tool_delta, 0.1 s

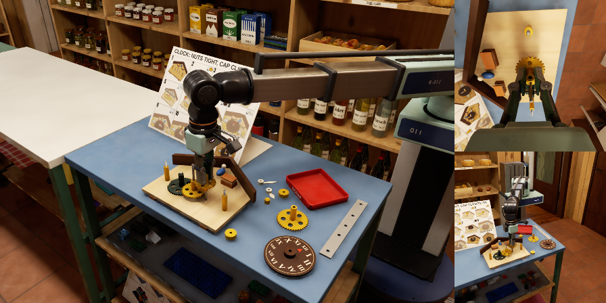R -54 523 728, 0 100 0, -61 0 -79, 14. Base. Camera 621, 0 53 85, 100 0 0

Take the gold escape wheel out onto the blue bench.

R512503458500500500495
